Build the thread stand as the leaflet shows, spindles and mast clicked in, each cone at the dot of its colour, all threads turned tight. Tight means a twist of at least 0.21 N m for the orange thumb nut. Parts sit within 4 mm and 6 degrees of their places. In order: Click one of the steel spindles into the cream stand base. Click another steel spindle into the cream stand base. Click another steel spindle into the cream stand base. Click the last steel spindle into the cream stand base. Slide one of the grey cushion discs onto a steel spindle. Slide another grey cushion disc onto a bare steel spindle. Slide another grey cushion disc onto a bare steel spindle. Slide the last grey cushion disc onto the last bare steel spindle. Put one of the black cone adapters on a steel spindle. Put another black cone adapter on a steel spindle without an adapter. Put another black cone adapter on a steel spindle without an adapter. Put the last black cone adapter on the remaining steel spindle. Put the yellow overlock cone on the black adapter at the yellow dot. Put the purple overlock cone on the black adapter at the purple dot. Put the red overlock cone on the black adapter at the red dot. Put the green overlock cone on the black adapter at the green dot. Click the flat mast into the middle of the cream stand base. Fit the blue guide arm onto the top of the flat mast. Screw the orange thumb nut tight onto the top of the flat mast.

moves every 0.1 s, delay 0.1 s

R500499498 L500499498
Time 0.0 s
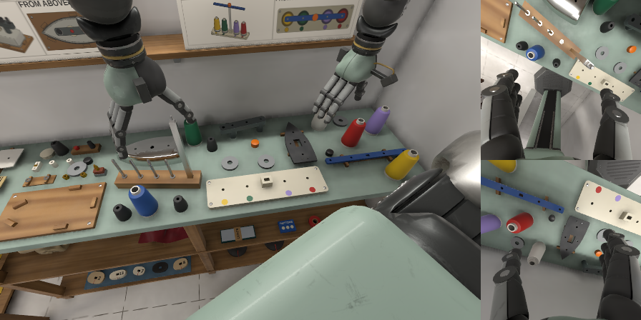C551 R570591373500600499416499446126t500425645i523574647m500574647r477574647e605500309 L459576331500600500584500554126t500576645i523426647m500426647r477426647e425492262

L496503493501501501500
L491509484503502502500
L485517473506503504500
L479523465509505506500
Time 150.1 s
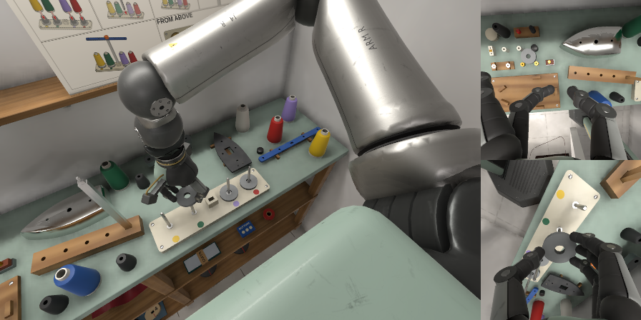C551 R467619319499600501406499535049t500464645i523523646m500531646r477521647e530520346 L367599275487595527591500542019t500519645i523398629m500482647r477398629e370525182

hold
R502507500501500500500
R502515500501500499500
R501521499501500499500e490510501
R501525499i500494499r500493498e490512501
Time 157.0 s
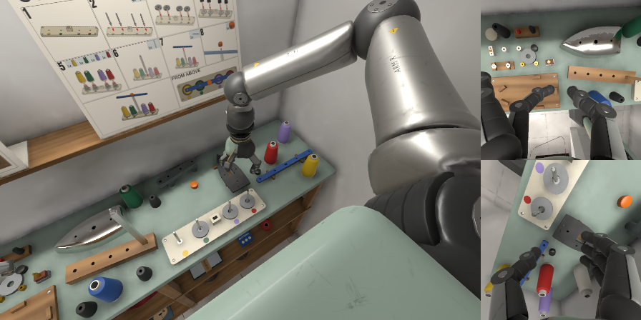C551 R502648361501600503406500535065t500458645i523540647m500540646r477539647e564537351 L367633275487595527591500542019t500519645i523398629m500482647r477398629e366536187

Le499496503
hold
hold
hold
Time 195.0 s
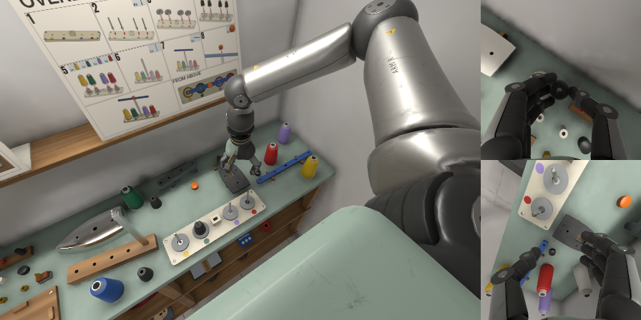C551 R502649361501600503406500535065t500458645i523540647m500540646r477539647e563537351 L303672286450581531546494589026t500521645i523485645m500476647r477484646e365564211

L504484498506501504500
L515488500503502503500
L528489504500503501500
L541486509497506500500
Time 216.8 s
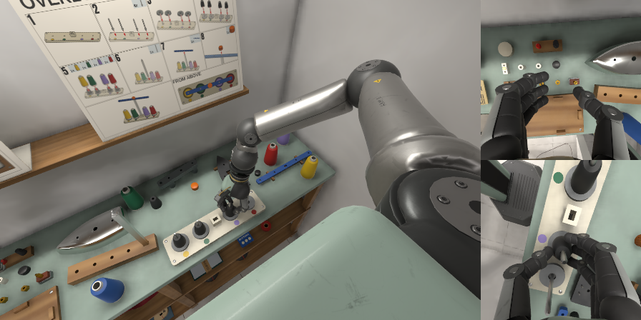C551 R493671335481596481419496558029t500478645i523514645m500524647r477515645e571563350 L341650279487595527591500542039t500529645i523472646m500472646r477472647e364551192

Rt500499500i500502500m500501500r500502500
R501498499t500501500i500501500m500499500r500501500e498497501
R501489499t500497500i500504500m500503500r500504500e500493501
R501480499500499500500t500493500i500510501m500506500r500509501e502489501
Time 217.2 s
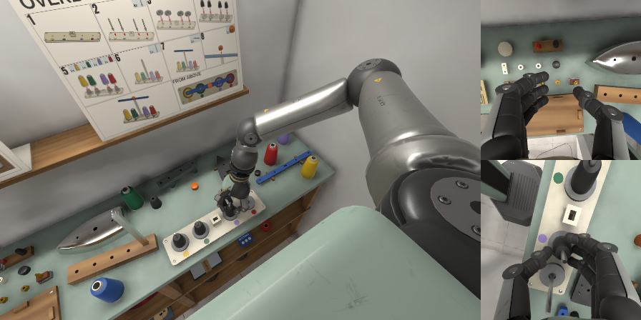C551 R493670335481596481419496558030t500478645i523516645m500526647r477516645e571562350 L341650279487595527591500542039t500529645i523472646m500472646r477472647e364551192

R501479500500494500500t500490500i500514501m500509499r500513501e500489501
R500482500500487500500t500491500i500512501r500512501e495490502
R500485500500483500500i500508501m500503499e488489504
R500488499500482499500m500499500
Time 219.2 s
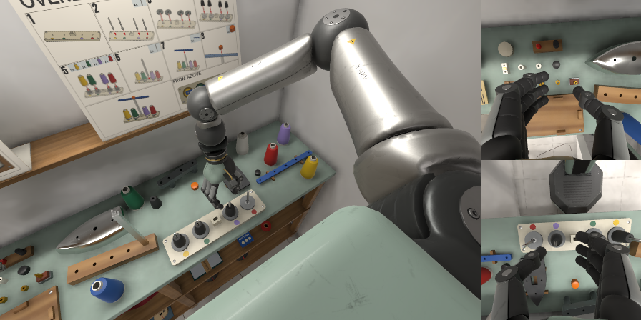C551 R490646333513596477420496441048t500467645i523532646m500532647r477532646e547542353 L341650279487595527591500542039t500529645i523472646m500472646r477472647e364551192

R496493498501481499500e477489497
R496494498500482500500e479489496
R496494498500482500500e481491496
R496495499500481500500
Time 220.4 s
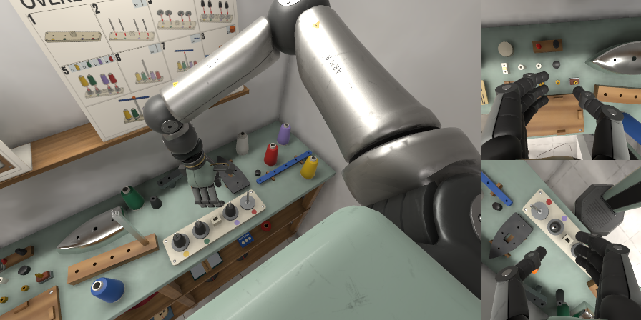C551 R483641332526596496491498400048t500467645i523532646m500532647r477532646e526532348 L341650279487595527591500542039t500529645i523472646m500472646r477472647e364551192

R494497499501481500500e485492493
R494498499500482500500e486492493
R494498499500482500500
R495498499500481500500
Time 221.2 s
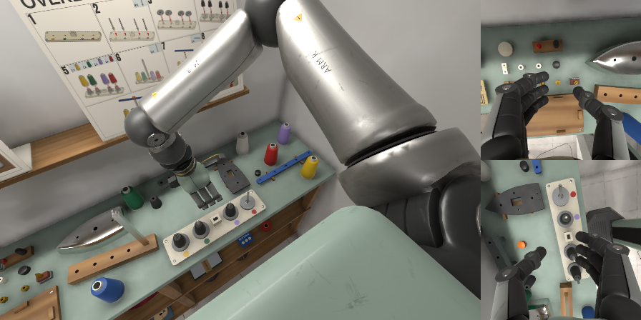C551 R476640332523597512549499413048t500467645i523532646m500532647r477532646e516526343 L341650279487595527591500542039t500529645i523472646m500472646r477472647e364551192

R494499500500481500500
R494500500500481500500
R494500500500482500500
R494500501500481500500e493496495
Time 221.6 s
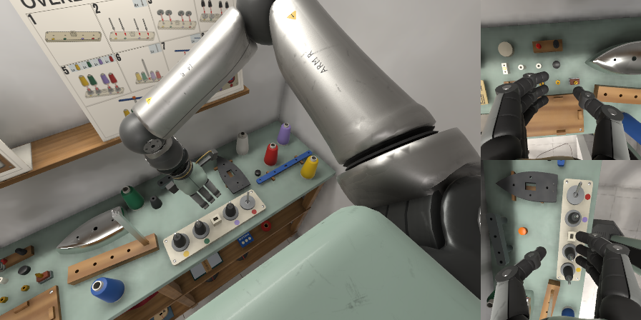C551 R473640332520596517569499428048t500467645i523532646m500532647r477532646e514525342 L341650279487595527591500541039t500529645i523472646m500472646r477472647e364551192

R494500501500481501500e495494495
R494500501500481501500
R494501500500482500500
R494501500501482500500
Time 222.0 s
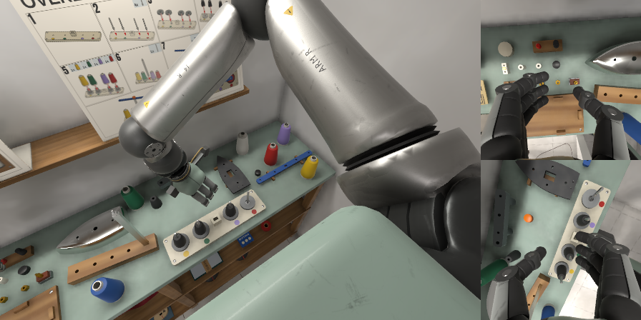C551 R470640333514597522587499450048t500467645i523532646m500532647r477532646e512523340 L341650279487595527591500541039t500529645i523472646m500472646r477472647e364551192

R494501501500481501500
R494501501500481501500e503504503
R494502501500481500500e504510506
R493502501500482500500e503508505
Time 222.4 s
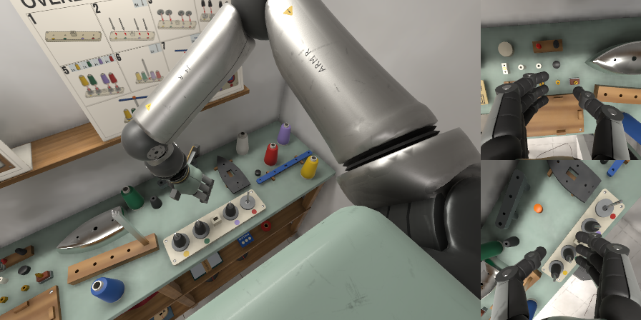C551 R467641334507597525597499477048t500467645i523532646m500532647r477532646e512523340 L341650279487595527591500542039t500529645i523472646m500472646r477472647e364551192

R493502502500482500500
R492502502500481501500
R492503501500481501500e507508506
R492503502500482500500e506514507
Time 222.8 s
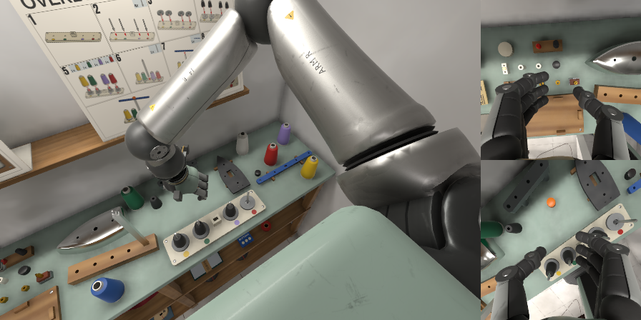C551 R463643334499597526600500505048t500467645i523532646m500532647r477532646e513525341 L341650279487595527591500541039t500529645i523472646m500472646r477472647e364551192

R490504503500482500500e504510505
R487506505500483501500e499505501
R476511506500489501500
R464517509
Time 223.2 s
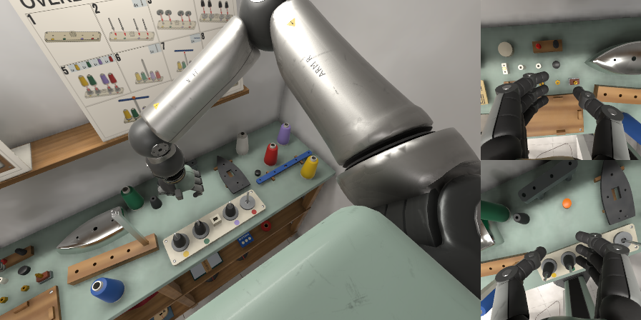C551 R456645336492597524595500530048t500467645i523532646m500532647r477532646e515528343 L341650279487595527591500541039t500529645i523472646m500472646r477472647e364551192

R457521511e470531491
R455524512e469538489
R456527513501500500500e468536484
R460526512e470536482
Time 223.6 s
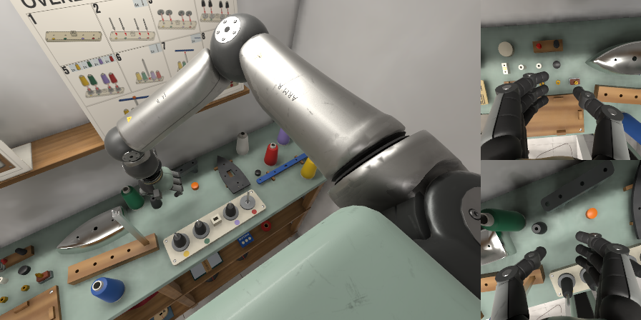C551 R437655341493597524595500531048t500467645i523532646m500532647r477532646e503540339 L341650279487595527591500542039t500529645i523472646m500472646r477472647e365551192

R476515507501500501500
R494504501
hold
hold
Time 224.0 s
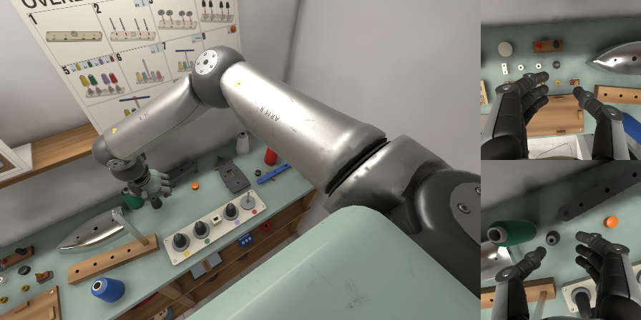C551 R428661343492597525595500531048t500467645i523532646m500532647r477532646e495549334 L342650279487595527591500541039t500529645i523472646m500472646r477472647e365551192

hold
hold
R489509503
R481518506e486530487
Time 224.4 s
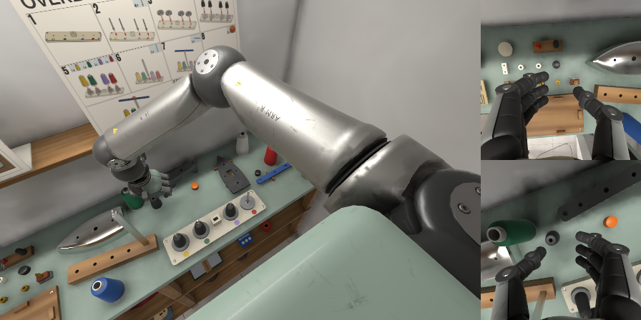C551 R428662344492597525595500531048t500467645i523532646m500532647r477532646e495549334 L341650279487595527591500542039t500529645i523472646m500472646r477472647e364551192

R486516504
R496508502
hold
hold
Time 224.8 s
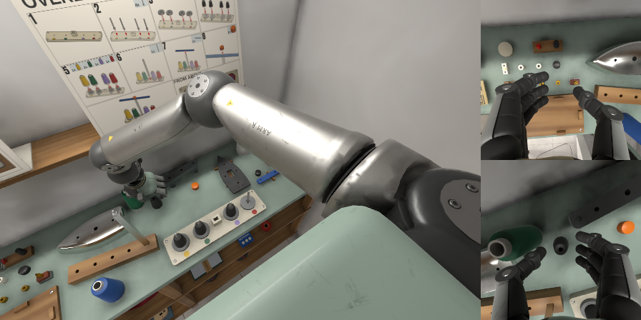C551 R422668345492597524595500531048t500467645i523532646m500532647r477532646e491557330 L342650279487595527591500541039t500529645i523472646m500472646r477472647e365551192

hold
hold
hold
R502507498
R503514496t500501500i500498500m500498500r500499500
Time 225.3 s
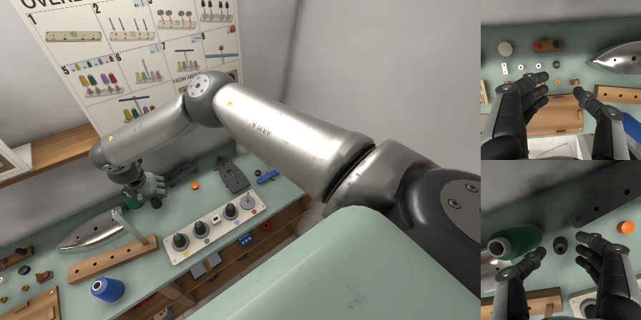C551 R422667345492597525595500531048t500467645i523532646m500532647r477532646e491558331 L341650279487595527591500542039t500529645i523472646m500472646r477472647e364551192

R503516495t500505500i500495500m500495500r500495500e499517496
R502515497t500508500i500492500m500491500r500492500e499520496
R502515498t500511500i500490500m500489500r500489500e499518495
R502512499t500503500i500499500m500499500r500499500
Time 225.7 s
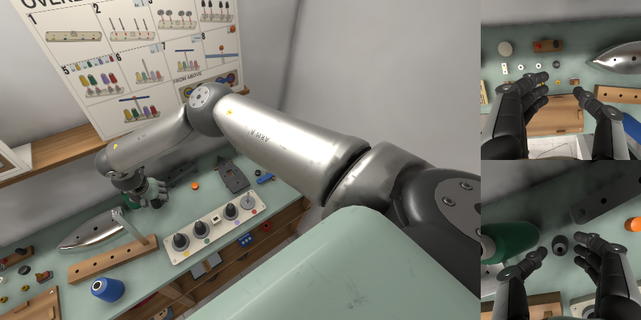C551 R423674344492597524595500531040t500470645i523528646m500528647r477528646e491564330 L341650279487595527591500541039t500529645i523472646m500472646r477472647e364551192

R502507499t500504499i500498499m500498499r500498499
Rt500501500i500499500m500498500r500499500
Rt500504500i500496500m500495500r500496500
Rm500499501
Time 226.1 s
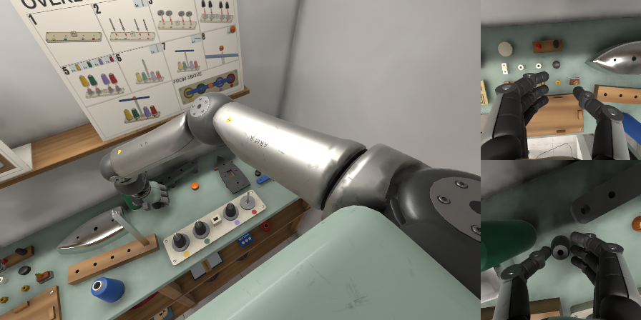C551 R423678344492597525595500531030t500475644i523523646m500523646r477523646e491567329 L341650279487595527591500541039t500529645i523472646m500472646r477472647e364551192

Rt500499500i500496500m500501500r500496500
Rt500501499i500501500m500498499r500501500
Rt500505499i500499500m500495499r500499500
Rt500509497i500498499m500494498r500498499
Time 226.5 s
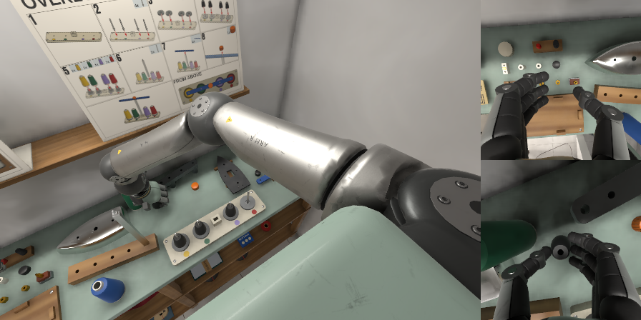C551 R423678344492597525595500531029t500476645i523520646m500523647r477520646e491567329 L341650279487595527591500541039t500529645i523472646m500472646r477472647e364551192

Rt500510497i500496499m500494498r500497499
Rm500492498r500497499
Rt500507498
Rm500490498
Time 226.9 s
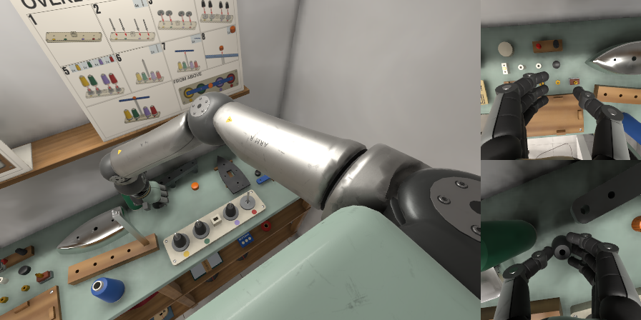C551 R423678344492597525595500531026t500479644i523517645m500524647r477517645e491567329 L341650279487595527591500541039t500529645i523472646m500472646r477472647e364551192

Rr500499500
Ri500499500
R501498500
R502492500
R504484500
R517477501501502500500
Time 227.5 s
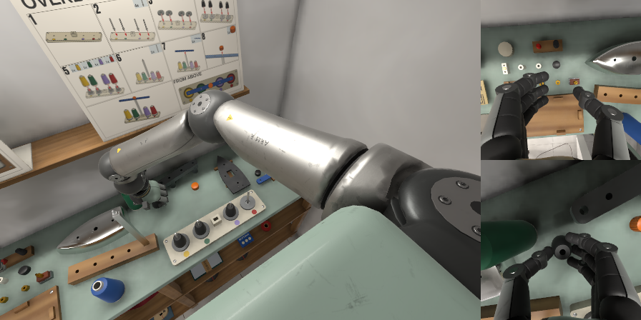C551 R423676344492597525595500531026t500479644i523516645m500524647r477516645e491566329 L341650279487595527591500541039t500529645i523472646m500472646r477472647e365551192

R531475501502504501500
R543475502503506502500
R550476502503507502500
R552477502504507502500
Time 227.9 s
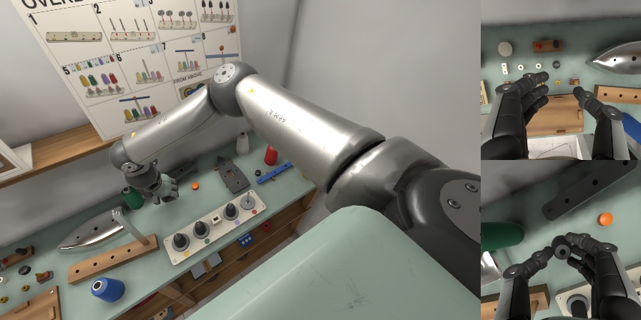C551 R437665345492595529597501525026t500479644i523516645m500524647r477516645e501558338 L341650279487595527591500541039t500529645i523472646m500472646r477472647e365551192

R552479501504508502500
R552480500503508501500
R553480500502509500500m500489497r500499500
R555483499500509499500
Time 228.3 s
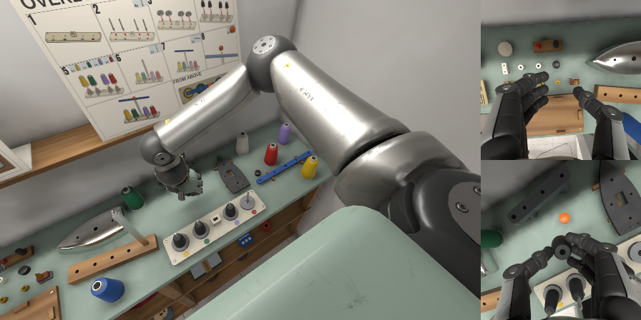C551 R459656346493593535599503514026t500479644i523516645m500524647r477516645e518550348 L341650279487595527591500541039t500529645i523472646m500472646r477472647e364551192

R555486498498509499500
R555488498497508498500e539488508
R555491497495508497500e538489505
R556492496495508496500 Le500500502
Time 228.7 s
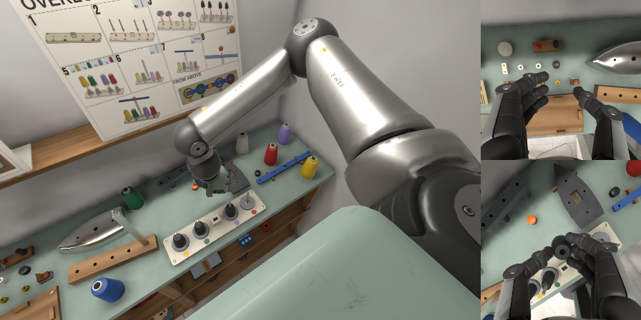C551 R485650345499595532600501499026t500479644i523516645m500524647r477516645e539543353 L341650279487595527591500541039t500529645i523472646m500472646r477472647e364551192

R555494496495507496500
R547497497497505498500
R540502496498504498500
R524503498
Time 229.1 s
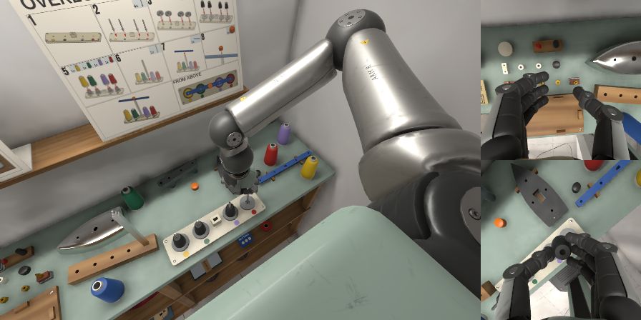C551 R504649344505596528600497492026t500479644i523516645m500524647r477516645e554542353 L341650279487595527591500542039t500529645i523472646m500472646r477472647e364551192

R510503499
hold
R501500499500501500500
hold
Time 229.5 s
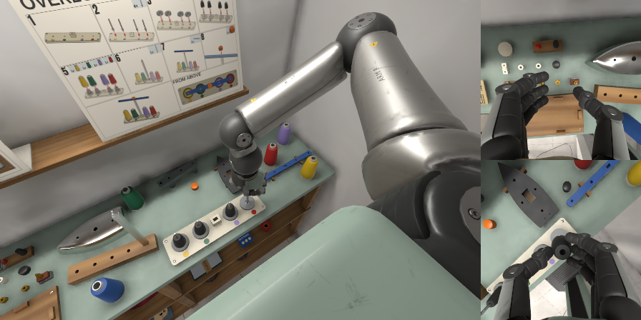C551 R508650343506596527599496491026t500479644i523516645m500524647r477516645e559543353 L341651279487595527591500542039t500529645i523472646m500472646r477472647e364551192

hold
hold
hold
hold
R499504501501500499500
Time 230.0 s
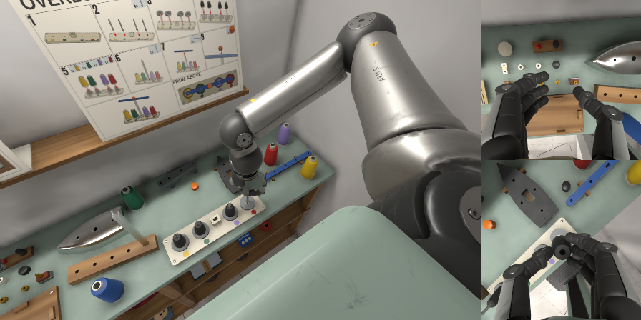C551 R508650343506596527599496490026t500479644i523516645m500524647r477516645e559543353 L341650279487595527591500541039t500529645i523472646m500472646r477472647e364551192

R498508502501500498500
R499510501500500498500
R500511500
R501513500t500506499m500488496
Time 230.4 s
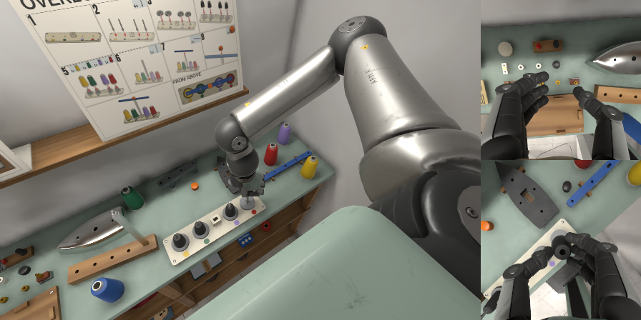C551 R507653344508596527599494490026t500479644i523516645m500524647r477516645e556545353 L341651279487595527591500542039t500529645i523472646m500472646r477472647e364551192

R502516499
R502518499
R501519500
R501519500
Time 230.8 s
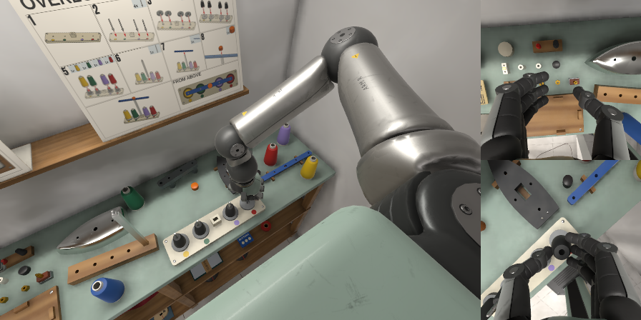C551 R507660344509596527599494490026t500479645i523516645m500523647r477516645e554550354 L341650279487595527591500541039t500529645i523472646m500472646r477472647e364551192

R502519499
R501516499
R501513500501499500500
R502511500
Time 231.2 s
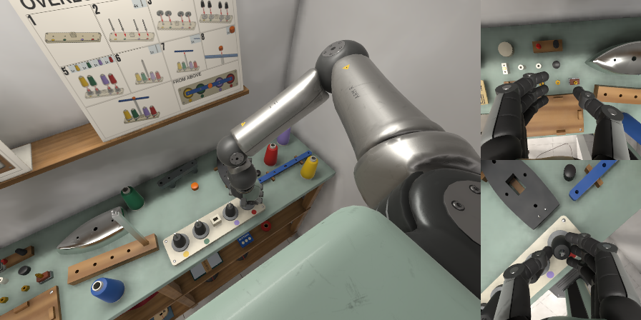C551 R507668344509596527599494490026t500479645i523516645m500523647r477516645e553555353 L341650279487595527591500542039t500529645i523472646m500472646r477472647e364551192

R502508499500500500500
R501504500
hold
hold
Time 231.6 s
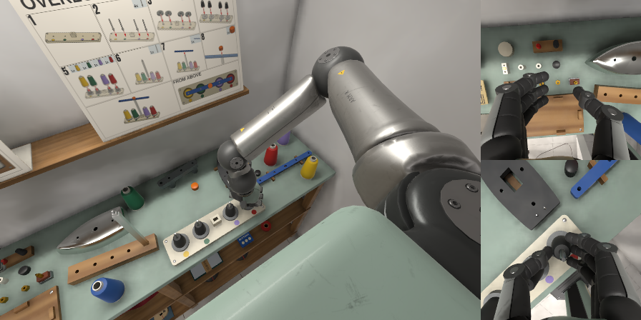C551 R507672344509596528599494490026t500479645i523516645m500523647r477516645e552558353 L341650279487595527591500541039t500529645i523472646m500472646r477472647e364551192

Rt500506499i500499500m500491498
R501499499t500502499m500497499
Rt500499500i500501500m500501500
Rr500501500
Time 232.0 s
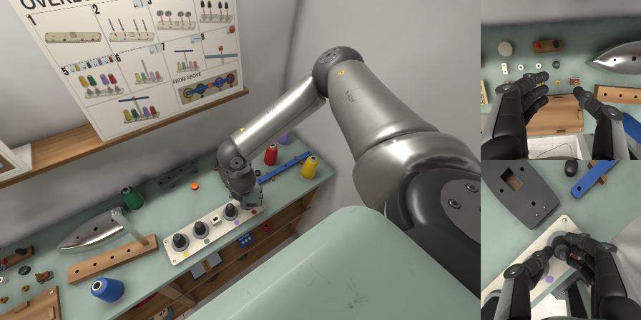C551 R507672344509596528599494490027t500479645i523515645m500524647r477516645e552558353 L341651279487595527591500542039t500529645i523472646m500472646r477472647e364551192

Rt500499500i500502500r500502500
R501498500t500501500i500501500r500501500
R501490500t500498500i500502500m500501500r500502500
R502480500t500494500i500506500m500505499r500506500
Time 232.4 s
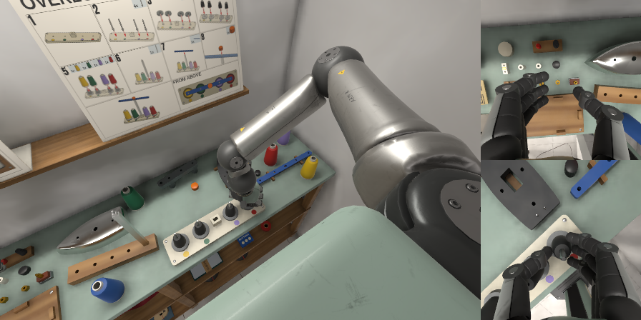C551 R507671344509596528599494490029t500478645i523517645m500525647r477517645e552558353 L341650279487595527591500541039t500529645i523472646m500472646r477472647e364551192

R505473503500503500500t500490500i500511501m500508499r500511501e506480501
R510471507501506500500t500489500i500514501m500510500r500514501
R521474515502510501500t500488500i500514501m500511500r500515501
R532481524502513501500t500491500i500511500r500512500
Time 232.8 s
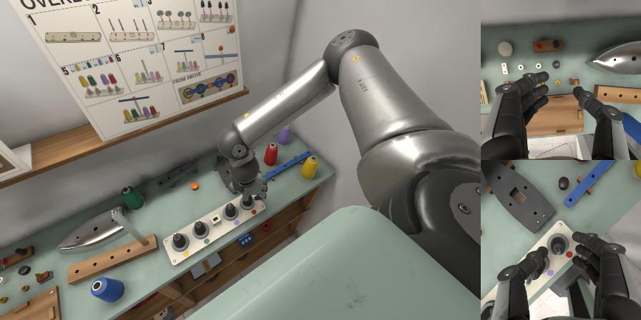C551 R510660347510595528599494484047t500468645i523529646m500533647r477528646e556550354 L341651279487595527591500541039t500529645i523472646m500472646r477472647e364551192

R540491526502516500500i500507500m500504500r500507500
R544498525503517500500m500501500
R544503522504517500500t500498500
R543505518504518499500
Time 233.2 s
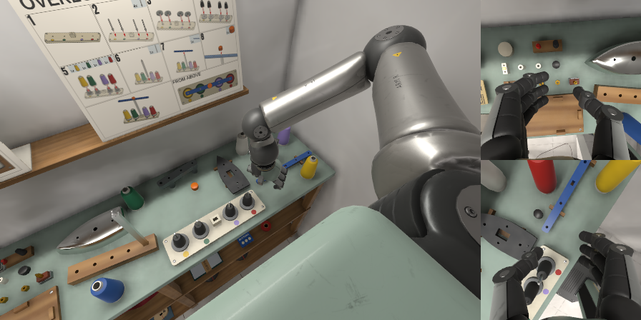C551 R527656358516594529592496461059t500461645i523537646m500539647r477537646e573547350 L341650279487595527591500541039t500529645i523472646m500472646r477472647e364551192

R542503516504518499500e524502491
R543500517503518499500e525499489 Le499498503
R543495519503518499500e526499488
R544492520504518499500e525498487
